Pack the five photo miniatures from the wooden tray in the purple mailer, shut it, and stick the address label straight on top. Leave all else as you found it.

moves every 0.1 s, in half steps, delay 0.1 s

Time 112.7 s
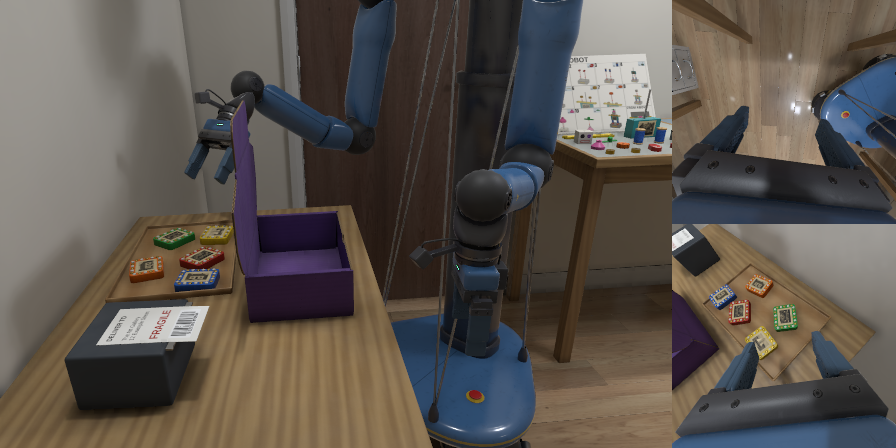C523 R427573503463571439415500552075e511567572 L547616419497600498504503600094e591567489

hold
R485520474500502500500
R465536445500504500500
R450534421500506500500 L500502500
R446530413500506500500
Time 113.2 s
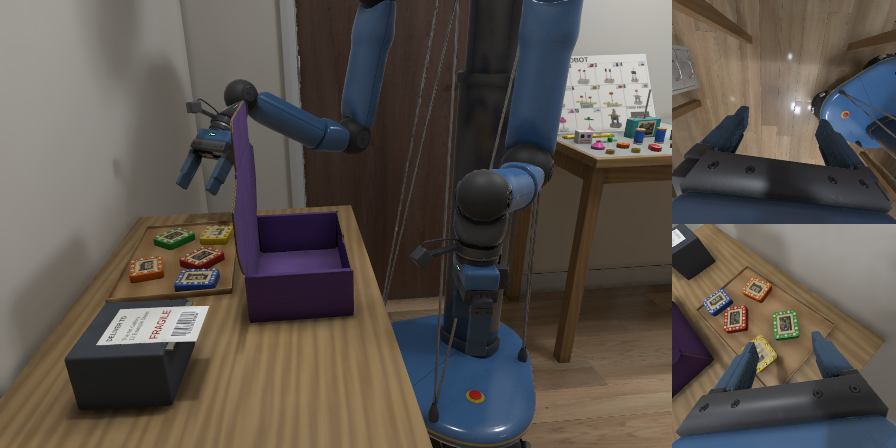C523 R420578492462571440416500554075e505566567 L548616420497600498504503600094e591568488

R461536437500504500500
R479540468
R494526487499502502500
hold
hold
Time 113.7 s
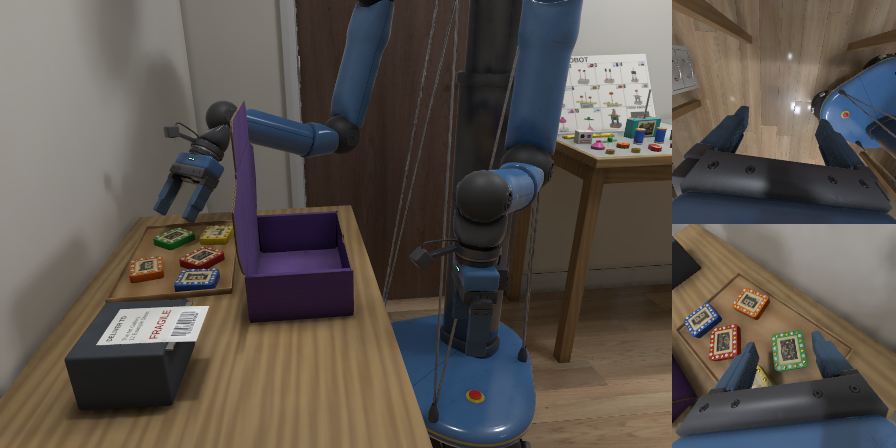C523 R415586483460571441417500556075e501564563 L548616420497600498504503600094e591568489

hold
R492524493
R485546487
R489548488
R494536494
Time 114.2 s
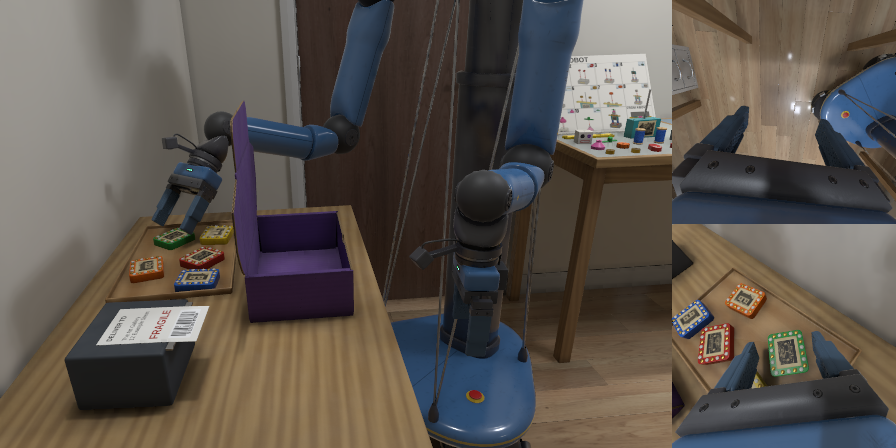C523 R413592481460571442417500556075e500564562 L548616420497600498504502600094e591568489

R499518497
R500504500
hold
R500498500500502500474
hold
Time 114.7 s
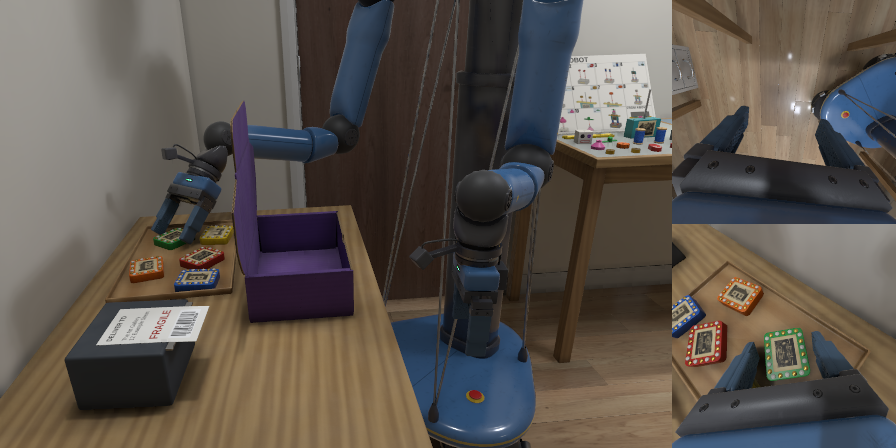C523 R412596481460571442418500557075e500564562 L548616420497600498504502600094e591568489

hold
hold
hold
hold
R501496503500500500490
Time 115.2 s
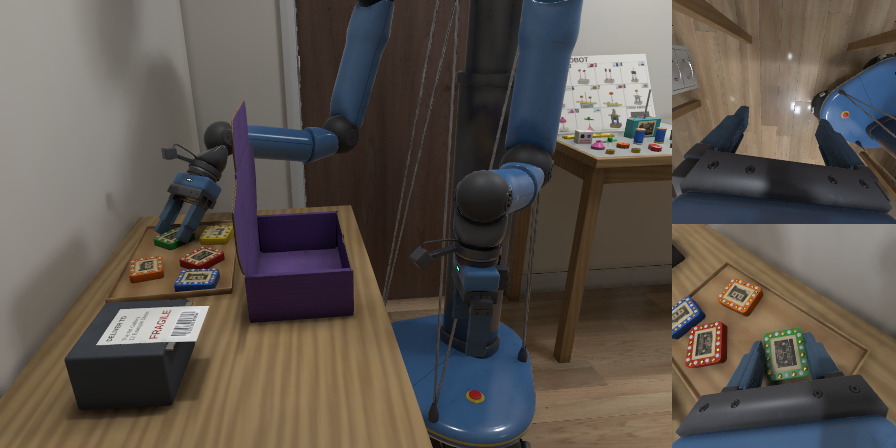C523 R412596480460571442418500557055e500564562 L548616420497600498504502600094e591568489

R503476505500500500490
R504456506500500500490
R506450508
R508456509
R504474506
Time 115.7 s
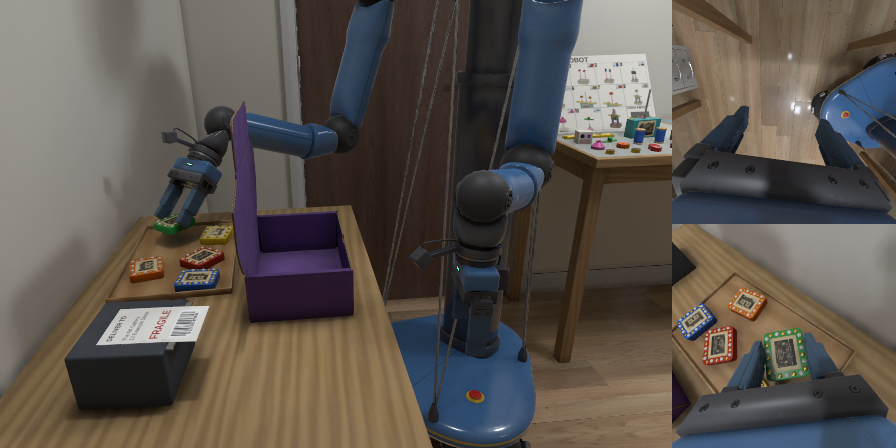C523 R414587482460571442418500557055e500564562 L548616420497600498504502600094e591568489

hold
hold
hold
R525482508502496501500
R554466515506492500500
R584470519511490499500
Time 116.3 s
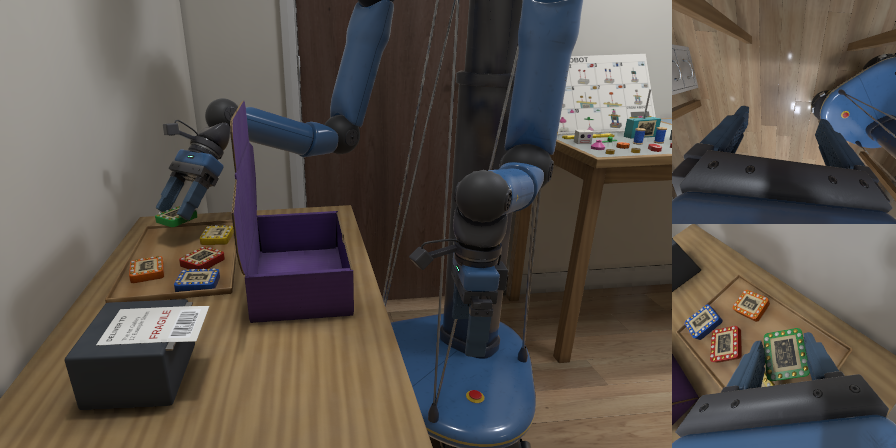C523 R416584483460571442417499556055e501564563 L547616419497600498504502600094e591568489

R606480522511486499500
R617486523511484499500
R620490520509482497500
R621490509506480496500
R621486497502476492500
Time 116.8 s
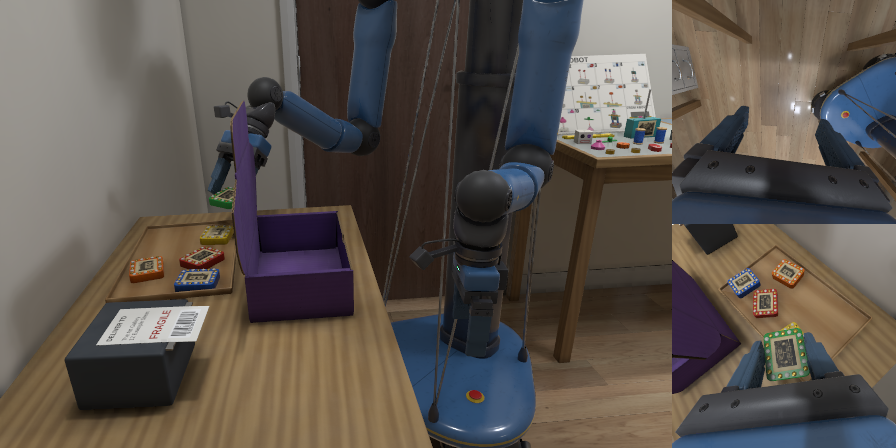C523 R447578490469577444410495543055e518568573 L548616420497600498504502600094e591568488

R615480474501474492500
R606476450498472493500
R583480424499472496500
R561486402500476500500
R540496389501480503500
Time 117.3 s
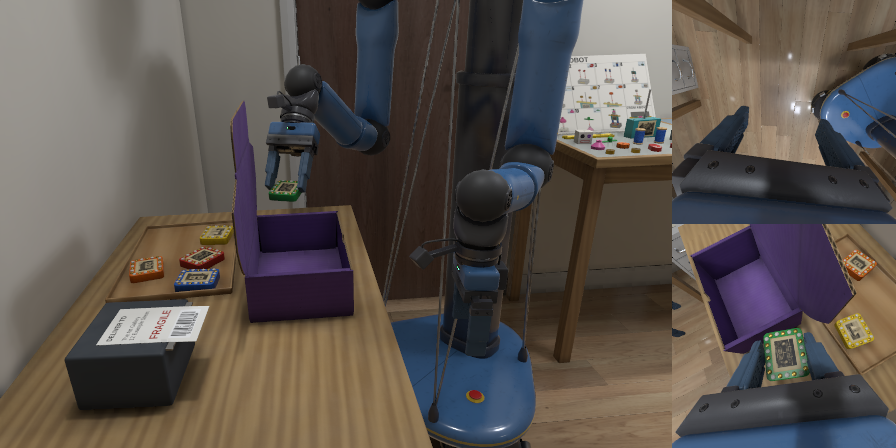C523 R475572477487578439402499520055e518568569 L548616420497600498504503600094e591568489

R523506383503482505500
R513514382499482504500
R508518383496484501500
R504526384490484497500
R503534387489484496500
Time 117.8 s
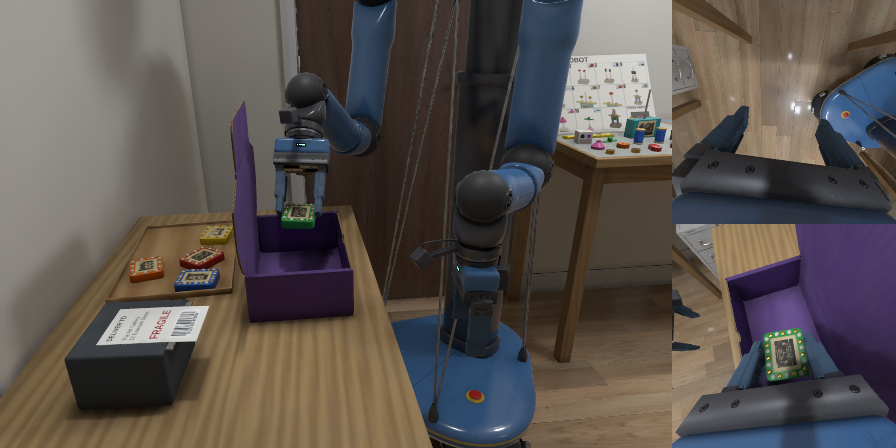C523 R480575448494578438400496505055e512564551 L548616420497600498504503600094e591568489

R501548398487486496500
R499560411487488496500
R498560441490492497500
R499554470
R501544492
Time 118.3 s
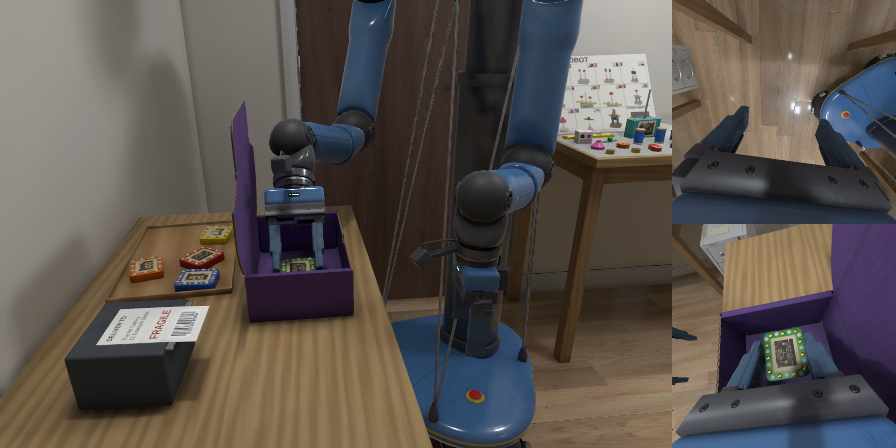C523 R481590422506571430400500492055e507557537 L548616419497600498504502600094e591568489

R500532500497500501500
R500518500
hold
R500500500
hold
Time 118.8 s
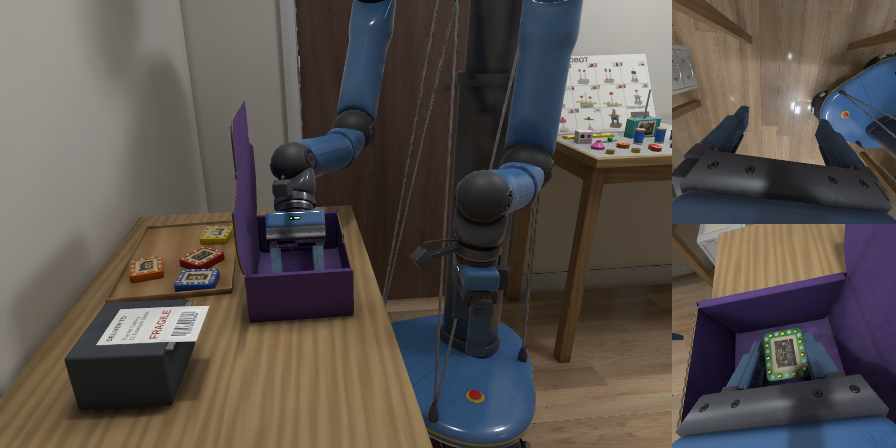C523 R481596422505571429400500492055e507557537 L548616420497600498504502600094e591568489

R500500500500500500515
hold
hold
hold
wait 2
R499494502
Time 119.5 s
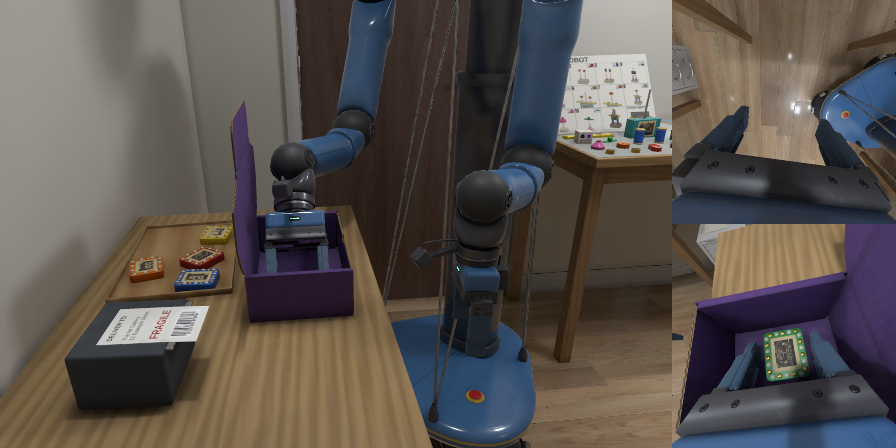C523 R481597422505571429400500492070e507557537 L548616420497600498504502600094e591568489

R501470504
R500446513
R500432540498500499500
R501432570496502499500
R499442594494502500500
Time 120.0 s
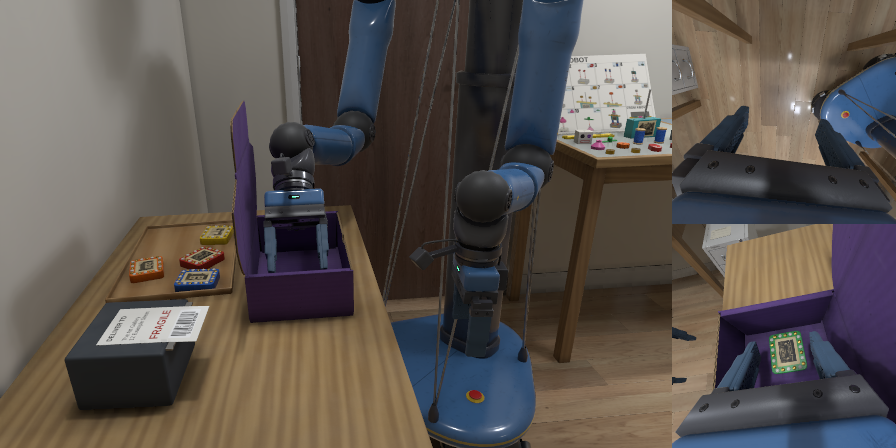C523 R481586426505570429400500492070e508559540 L548616419497600498504502600094e591568489

R499458609494500500500
R499472615494500498500
R497480615494502498500
R494488616
R492494617499500497500
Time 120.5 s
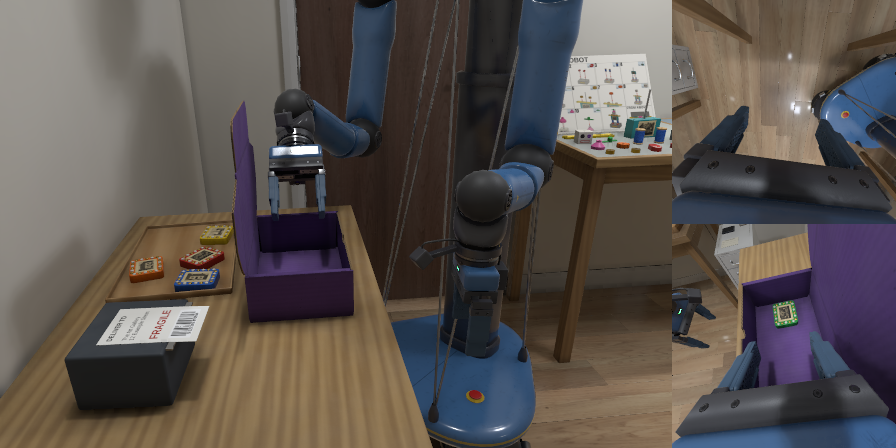C523 R479575458504566425400500494070e516568568 L548616420497600498504502600094e591568489

R482504616499500496500
R468514612501502496503
R441520590505506497500
R414524565509508499500
R393518531511508499500
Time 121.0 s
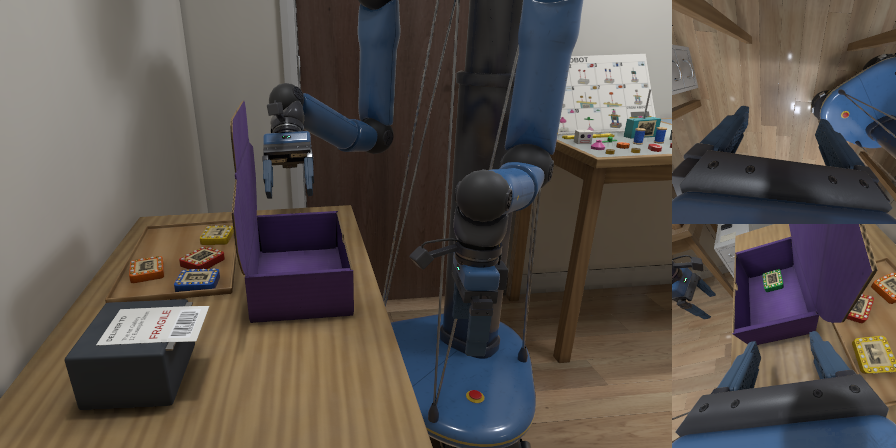C523 R469577487504567426400503498070e522569577 L548616420497600498504503600094e591568489

R383508504508508501500
R381504491505506504500
R390506488504504506500
R421520491
R456532494
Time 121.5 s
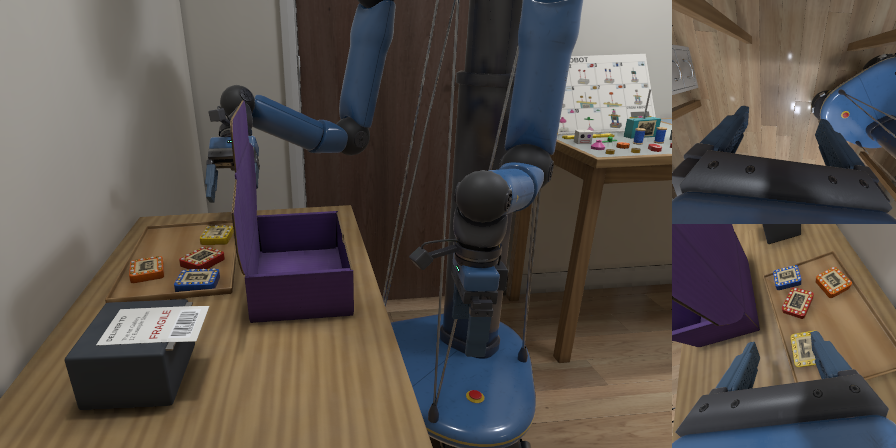C523 R438580487499571429400501503073e503565567 L548616419497600498504502600094e591568489

R480522496499502502500
hold
hold
hold
R500528494
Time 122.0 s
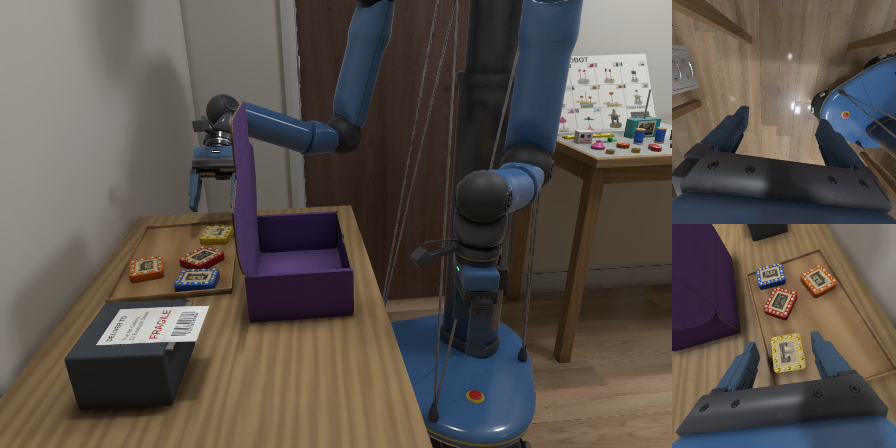C523 R435584486498571429400500503073e502565566 L548616420497600498504502600094e591568489

R500552487
R502552488
R500538494
R501520498
hold
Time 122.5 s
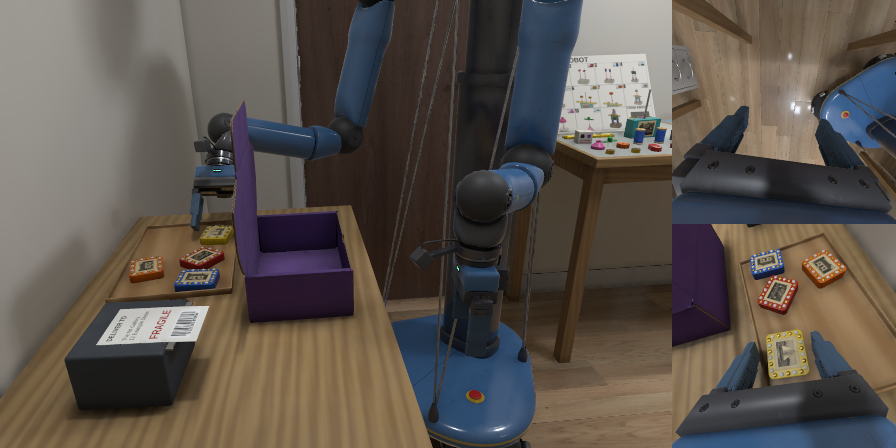C523 R435594484498571429400500503073e503566566 L548616420497600498504502600094e591568489

hold
R500500500500500500476
R500500500
hold
hold
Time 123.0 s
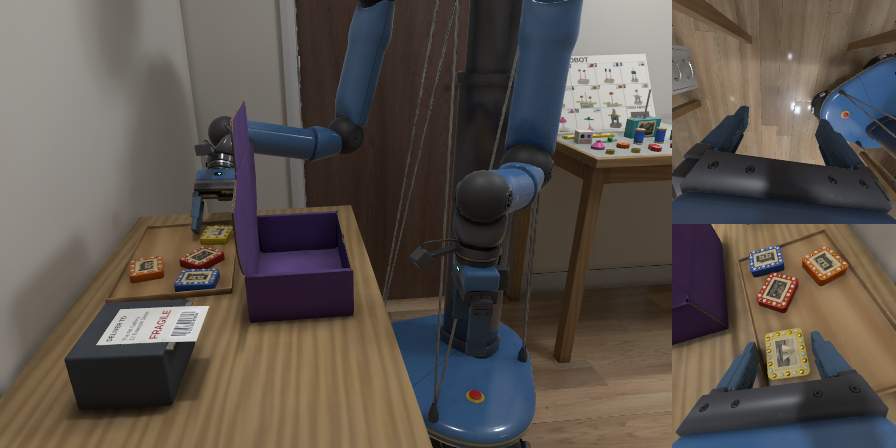C523 R435595484498571429400500503073e503566567 L548616420497600498504502600094e591568489

hold
hold
hold
hold
R499496502500500500490
R501476504500500500490
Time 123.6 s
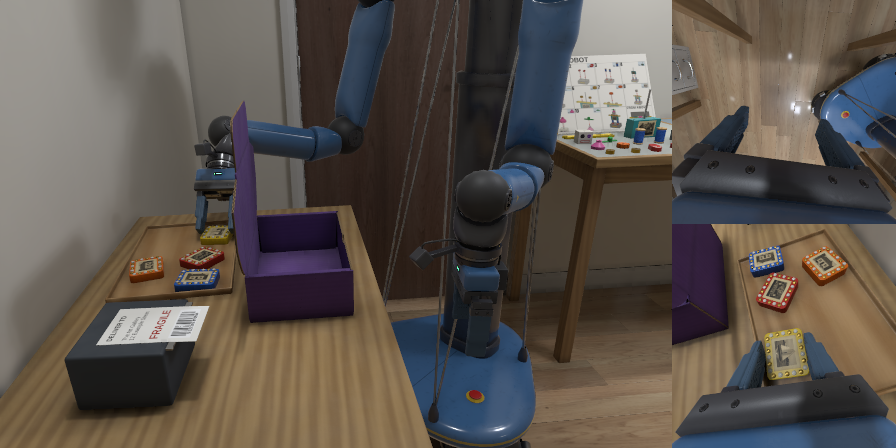C523 R435595484498571429400500503055e503566567 L548616420497600498504502600094e591568489

R499454508500500500490
R501450511
R501456511
R502474507
hold
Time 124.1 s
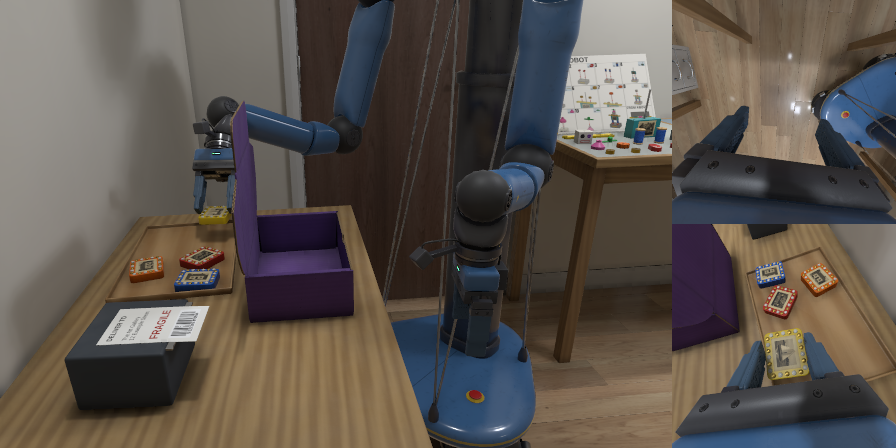C523 R435584486498571429400500503055e502565566 L548616420497600498504502600094e591568489

R500500500
hold
R504496501
R525478506
R553462513502498501500
R585466517501494503500
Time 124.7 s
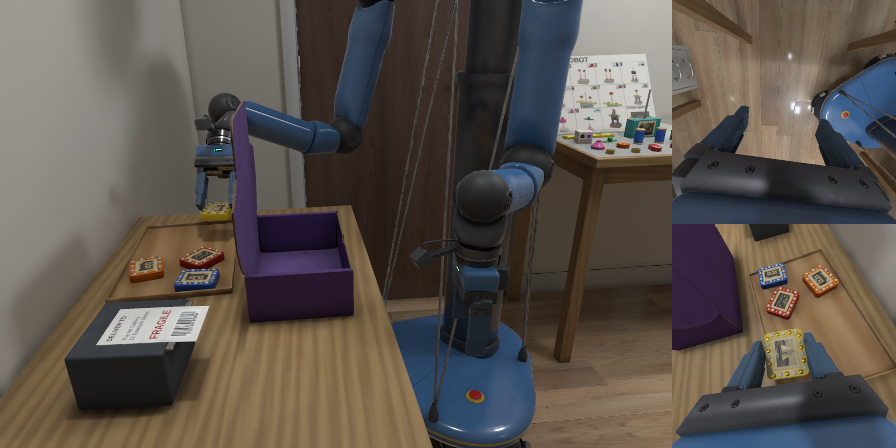C523 R437582487498571429400500504055e504566567 L548616420497600498504502600094e591568489

R610476517500492500500
R619478503500492500500
R615478482501490498500
R596478445501492498500
R572478412502496501500
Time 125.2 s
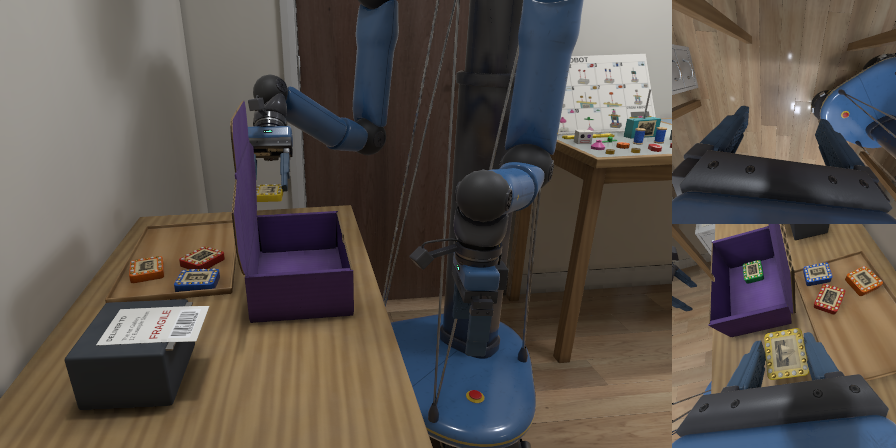C523 R468574487502572430400499496055e519569575 L548616420497600498504503600094e591568489

R548484391
R530492381502498501500
R520502378
R513508376497500501500
R508514377
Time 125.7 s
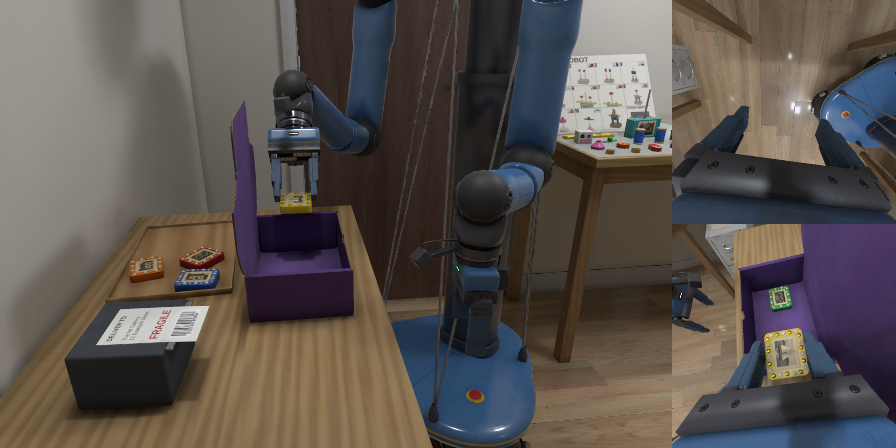C523 R479572460503573432400499495055e513566560 L548616419497600498504503600094e591568489

R506522378496498499500
R504538384497496497500
R501550398497498497500
R499558430
R500558462
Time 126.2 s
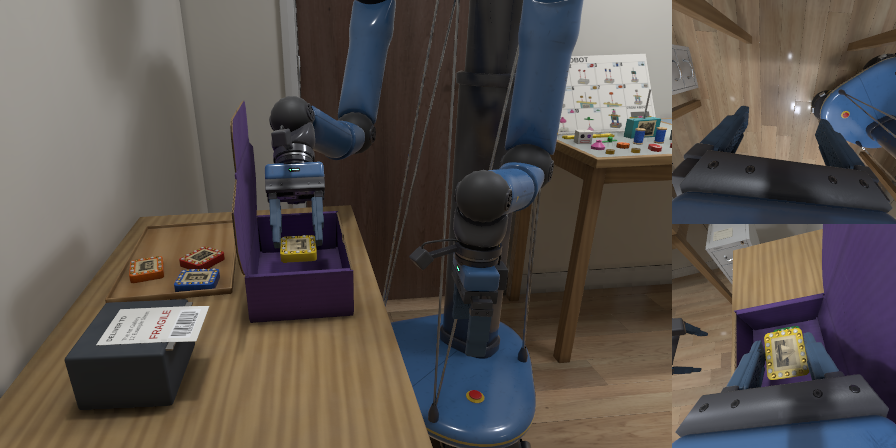C523 R481582426505571430400500493055e507557538 L548616419497600498504502600094e591568489

R499548485497498501500
R499534497
R497518501
R497506501
hold
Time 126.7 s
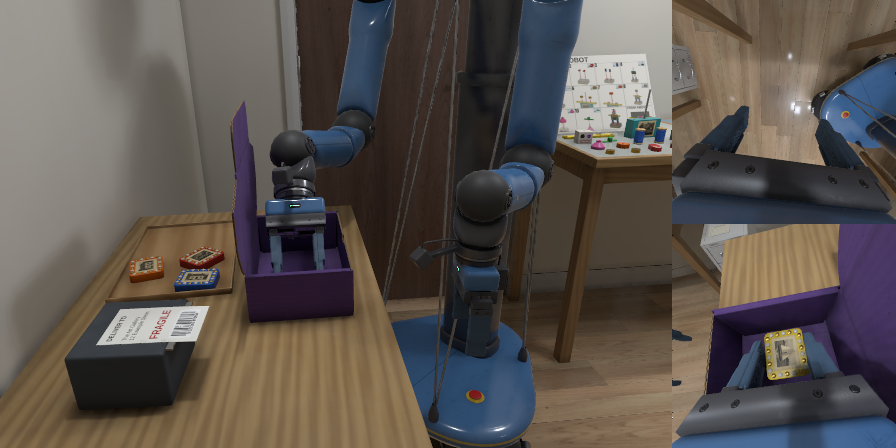C523 R481592422505571429400500492055e507557538 L548616420497600498504502600094e591568489

hold
R500500500500502500515
hold
hold
hold
hold
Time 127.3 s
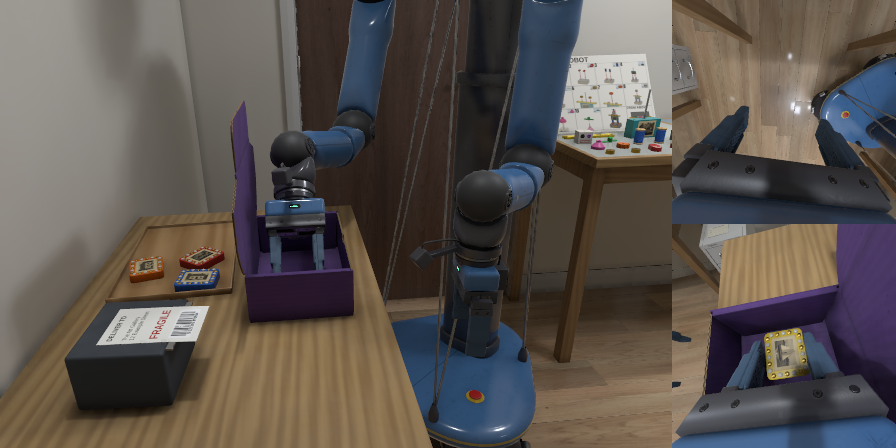C523 R481592422505571429400500493063e507557538 L548616420497600498504502600094e591568489

hold
R499496502
R500472506500498500500
R501448515
R504438547501496498500
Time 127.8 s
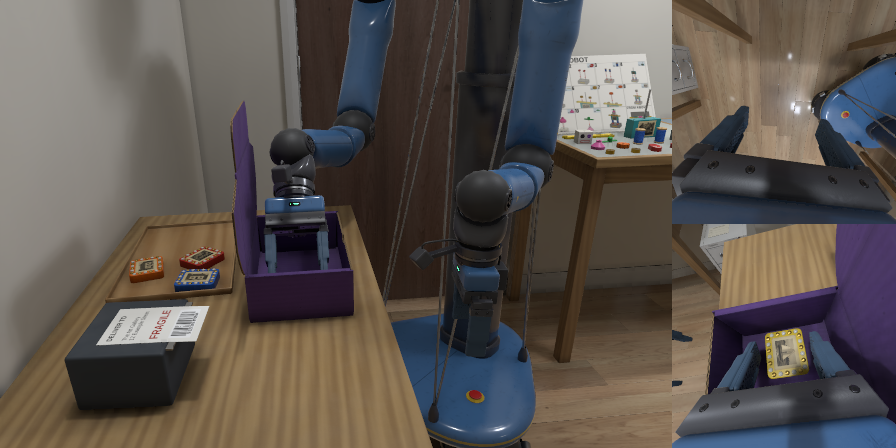C523 R481587423506571429400500492070e507557538 L548616419497600498504502600094e591568489

R505442582499494497500
R505456602497494497500
R504472613499492496500
R502482618499492496500
R500488618499492496503
